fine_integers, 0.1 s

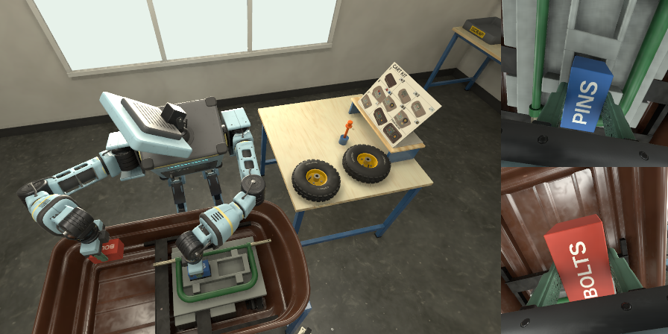R 449 -350 267, 0 1 -100, -100 9 0, 56. L 569 -44 163, 0 0 -100, 100 -7 0, 43. Base. Camera 983 40 1227, -61 18 -77, 28 96 0
44875,-35012,26678,-21126,23157,121,5586,56937,-4391,16279,22957,21358,-4,4301,0,0,0

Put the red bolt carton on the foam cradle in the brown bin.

44868,-35006,26746,-21126,23156,119,5092,56937,-4391,14979,22863,21458,-4,3843,0,1,1
